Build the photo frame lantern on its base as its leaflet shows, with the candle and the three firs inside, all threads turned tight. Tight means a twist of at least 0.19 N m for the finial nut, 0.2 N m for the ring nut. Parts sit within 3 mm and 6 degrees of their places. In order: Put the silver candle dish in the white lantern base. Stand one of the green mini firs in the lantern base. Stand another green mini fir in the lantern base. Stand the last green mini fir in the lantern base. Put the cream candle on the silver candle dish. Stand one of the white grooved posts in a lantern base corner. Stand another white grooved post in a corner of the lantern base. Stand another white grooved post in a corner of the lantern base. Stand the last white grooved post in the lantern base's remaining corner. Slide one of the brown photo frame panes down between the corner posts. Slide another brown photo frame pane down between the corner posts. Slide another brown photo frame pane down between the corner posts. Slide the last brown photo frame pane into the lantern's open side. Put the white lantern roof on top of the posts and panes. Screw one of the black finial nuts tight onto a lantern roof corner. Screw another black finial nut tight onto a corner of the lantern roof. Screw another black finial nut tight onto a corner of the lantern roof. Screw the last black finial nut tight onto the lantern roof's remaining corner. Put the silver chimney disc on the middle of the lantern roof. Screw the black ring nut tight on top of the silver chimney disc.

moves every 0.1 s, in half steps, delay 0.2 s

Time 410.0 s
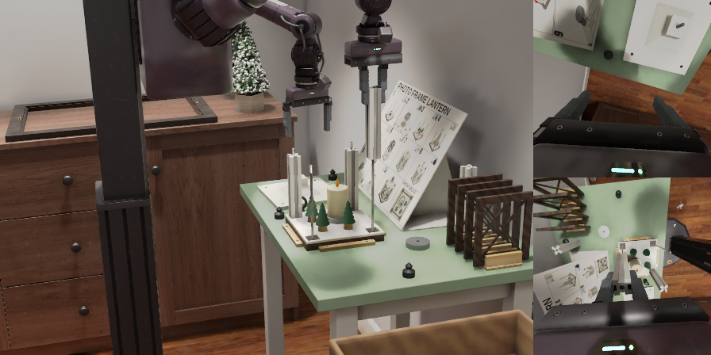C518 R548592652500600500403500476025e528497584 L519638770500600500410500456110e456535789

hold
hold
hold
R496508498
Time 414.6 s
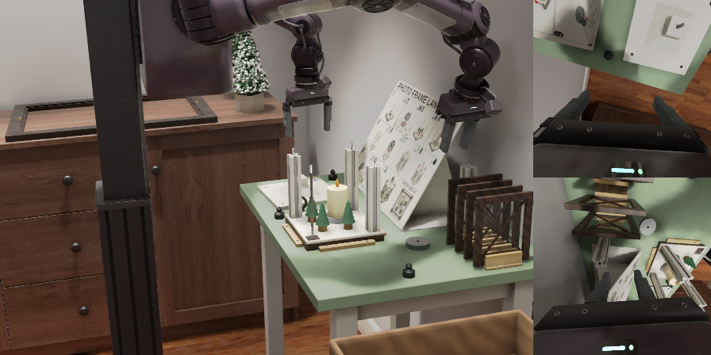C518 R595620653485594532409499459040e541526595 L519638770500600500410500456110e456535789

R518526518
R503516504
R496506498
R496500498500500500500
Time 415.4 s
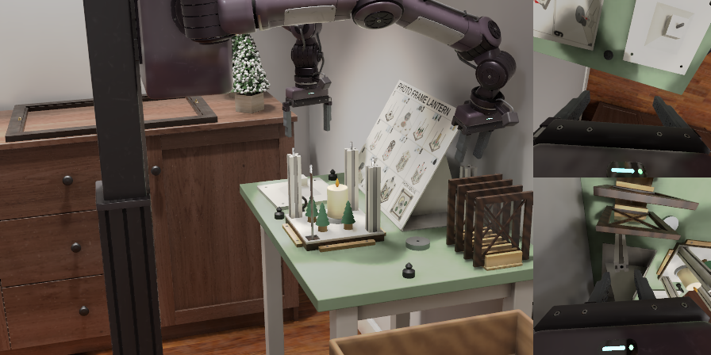C518 R601626659485594531410500457040e542533608 L519638770500600500410500456110e456535789

R496530498
R496544500
R496546500
R497536496
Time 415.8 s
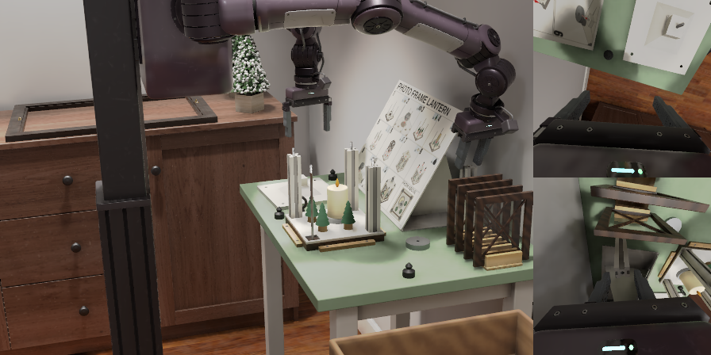C518 R601633659485594531410500457040e542537610 L519638770500600500410500456110e456535789

R497522496
R495508497
hold
hold
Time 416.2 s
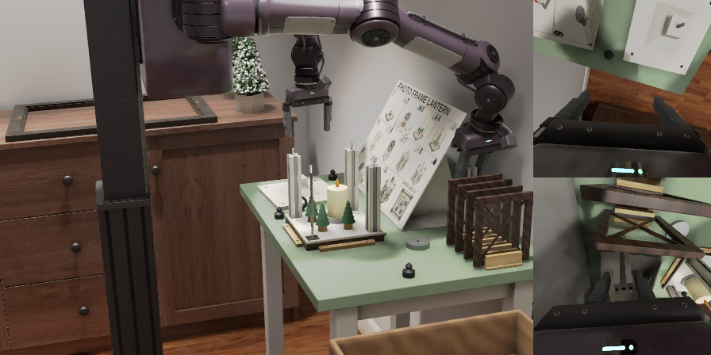C518 R601639659485594531410500457040e542541612 L519638770500600500410500456110e456535789

R497498496500502500460
hold
hold
hold
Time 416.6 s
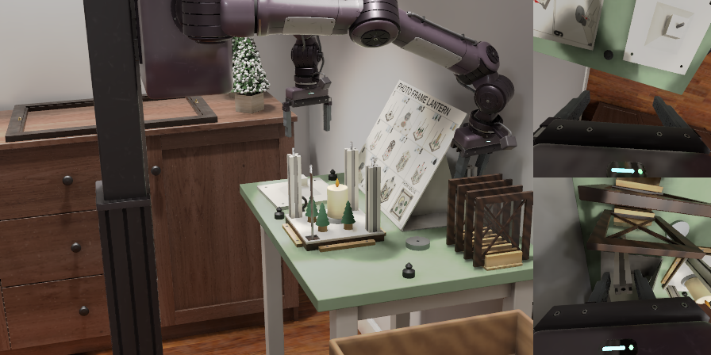C518 R602639659485594531409500458040e542542612 L519638770500600500410500456110e456535789

hold
hold
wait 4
R493498496
hold
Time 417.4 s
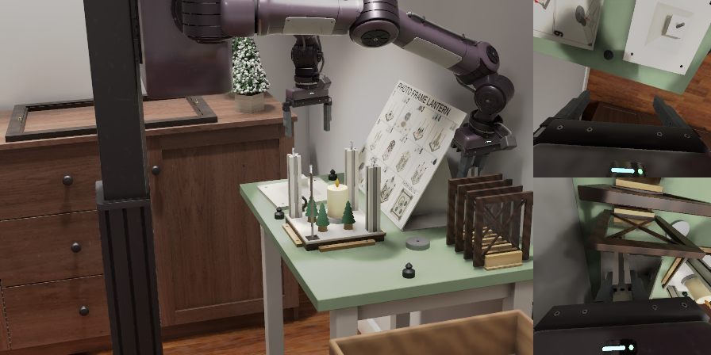C518 R601639659485594531409500458025e542542612 L519638770500600500410500456110e456535789

hold
hold
R495482497
R492464494500498500500
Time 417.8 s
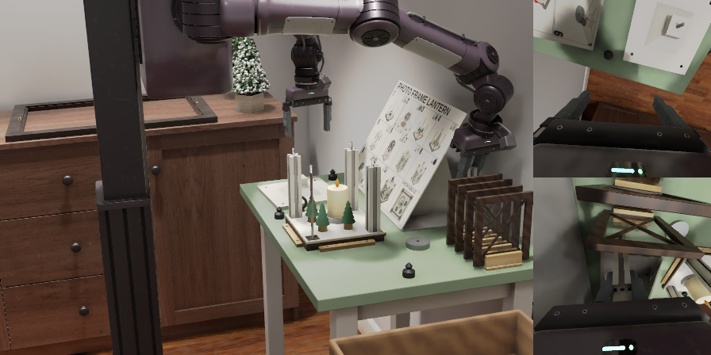C518 R601639659485594531409500458025e542541612 L519638770500600500410500456110e456535789

R474446482500490500500
R451434468500480500500
R434430458502472501500
R422432455502466501500
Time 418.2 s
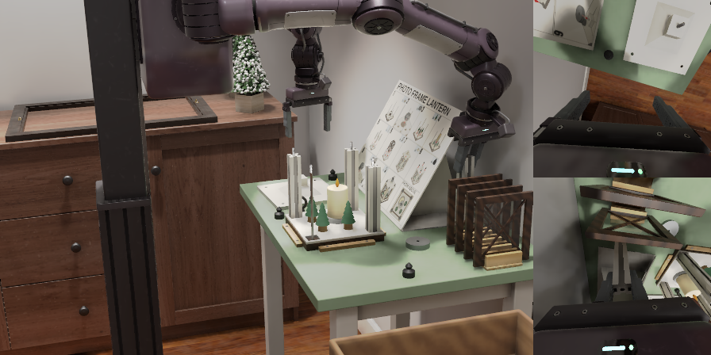C518 R596628656484594529413500451025e542531602 L519638770500600500410500456110e456535789

R417436456499462502500e482452439
R415440460499462502500e480460451
R415444464499462502500e478460457
R415448469499462502500
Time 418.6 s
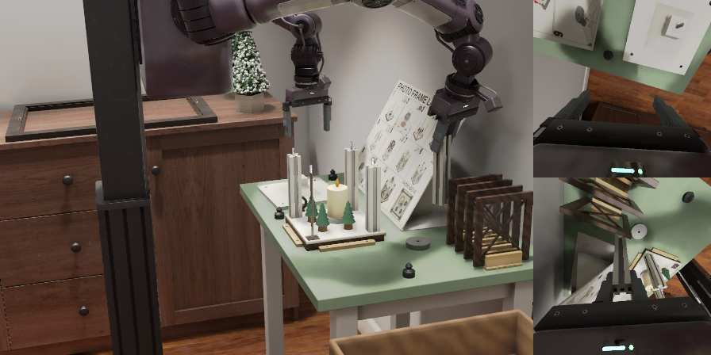C518 R579614647477594524429501429025e538519586 L518638770500600500410500456110e456535789

R413450472499462502500
R414450475499462502500
R414452479499462502500
R413454486499462502500
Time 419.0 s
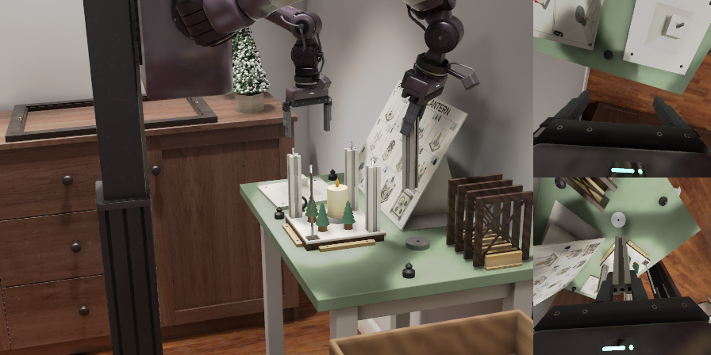C518 R561603641471594516452500412025e532510576 L519638770500600500410500456110e456535789

R413458490501462503500e479466489
R412460495501462503500e480464496
R412462499500462500500e480462503
R412464504500462500500e483466507
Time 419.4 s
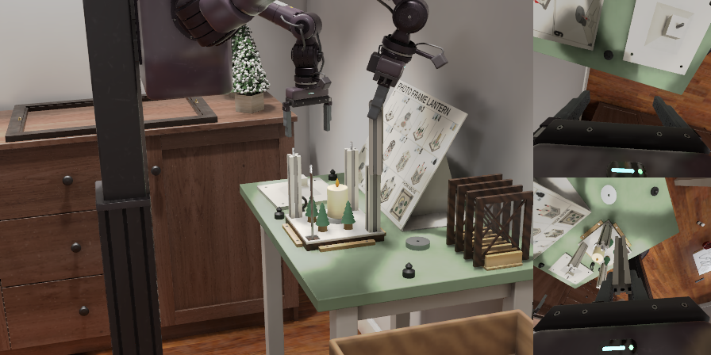C518 R542593639467594507479500402025e526503572 L519638770500600500410500456110e456535789

R409466509499462502500
R412474512499462502500
R420486514499466502500
R432498514502472501500
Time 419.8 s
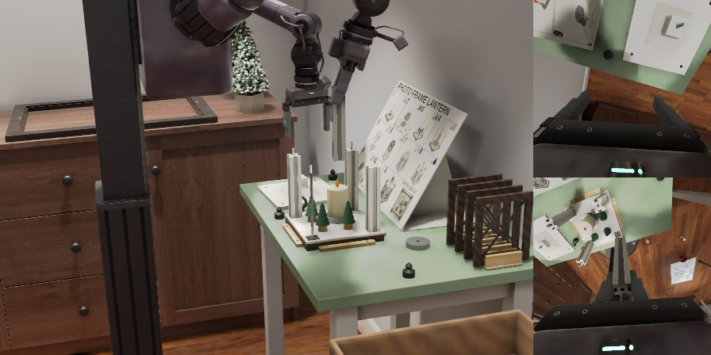C518 R522586641467594497509500400025e523496574 L518638770500600500410500456110e456535789

R457512509502482501500
R481522501
R494516499
R498504499500500500500
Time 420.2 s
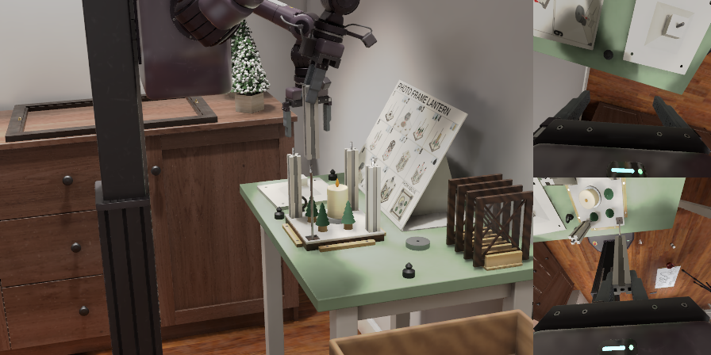C518 R513589643467594492523500403025e525497577 L518638770500600500410500456110e456535789

hold
hold
R497498496
hold
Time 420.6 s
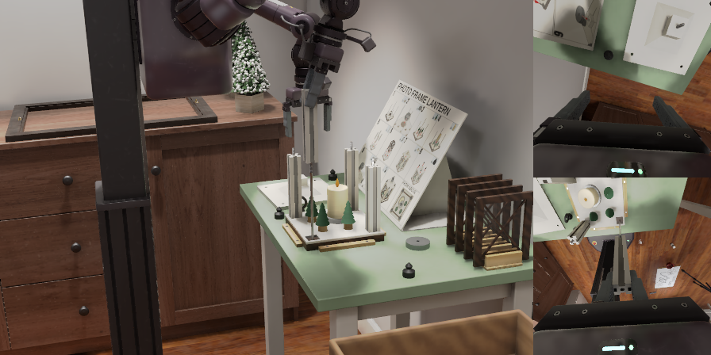C518 R513589643467594492523500403025e525497578 L519638770500600500410500456110e456535789

R499502497
R497506496
R497508496
R496510498
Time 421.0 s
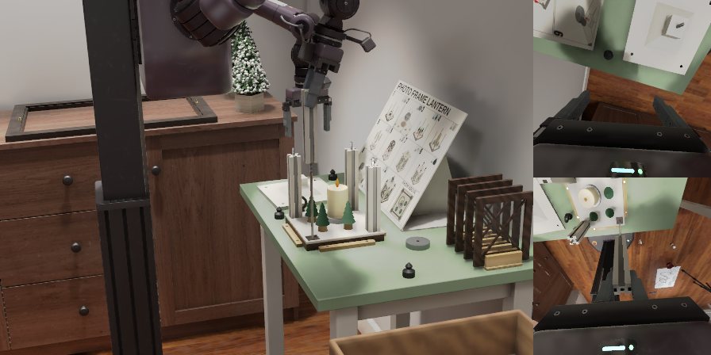C518 R513590643467594492523500403025e525497577 L519638770500600500410500456110e456535789

R498510499
R499508497e502498505
R497506496
hold
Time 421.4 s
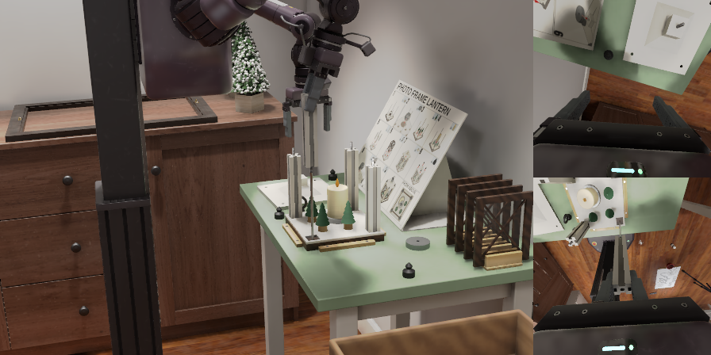C518 R513592643467594492523500403025e526498578 L519638770500600500410500456110e456535789

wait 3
R499500497
hold
R499500497
hold
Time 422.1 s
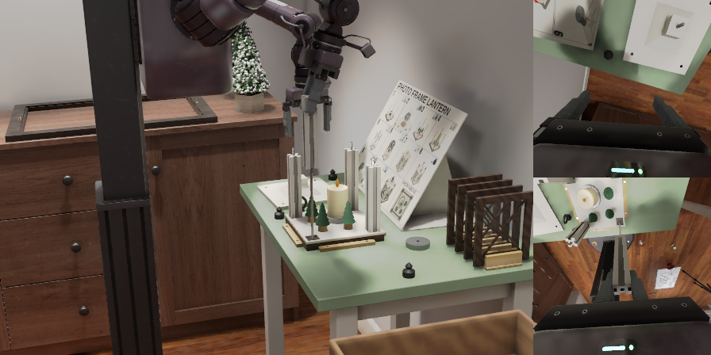C518 R513593643467594492523500403025e526498578 L519638770500600500410500456110e456535789

hold
R498510499
R498522499
R499542497
R499558497
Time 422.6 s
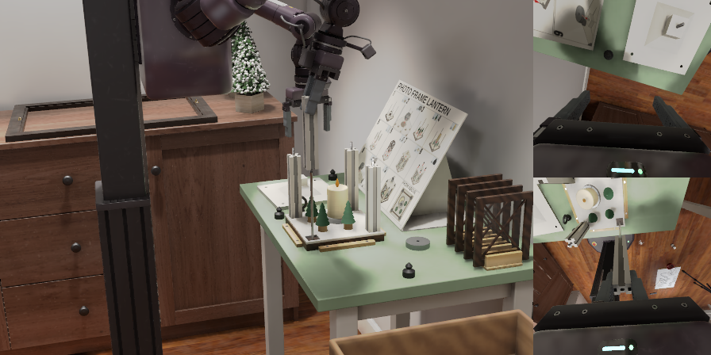C518 R513594643467594492523500403025e527499579 L519638770500600500410500456110e456535789

R497566496
R497570496e525532522
R497570496e524532524
R498570499e524538524
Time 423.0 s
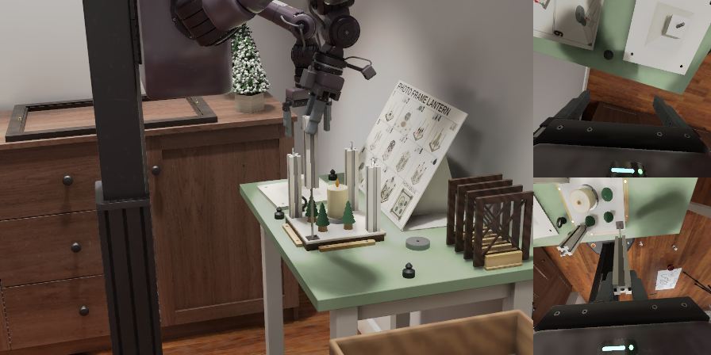C518 R513608643467594492523500403025e533506583 L519638770500600500410500456110e456535789

R498570499e523542526
R499568497e522552518
R499558497e519556503
R497546496
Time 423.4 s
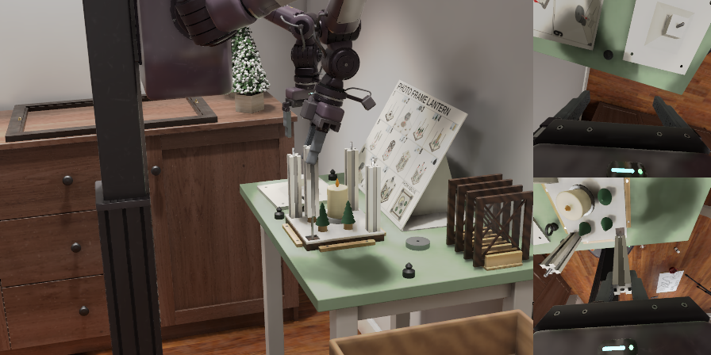C518 R513624643467594492523500403025e538516588 L519638770500600500410500456110e456535789

R497530496
R499518497
R498512499
R498508499
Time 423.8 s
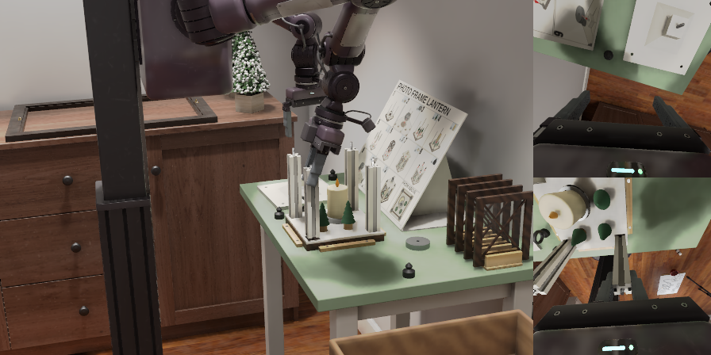C518 R513633643467594492523500403025e539522589 L519638770500600500410500456110e456535789

R499504497
hold
hold
R499502497500500500515
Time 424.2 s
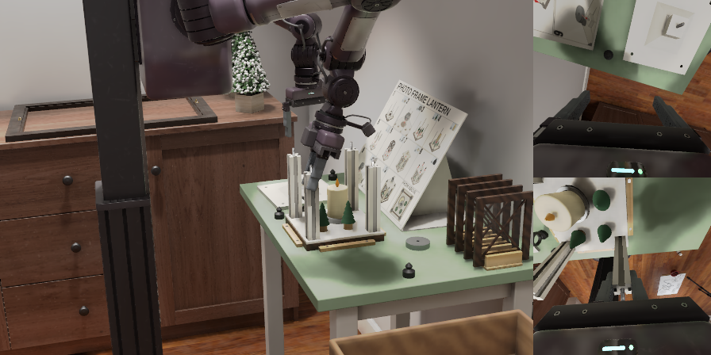C518 R513634643467594492523500403025e540523589 L519638770500600500410500456110e456535789

hold
hold
hold
hold
hold
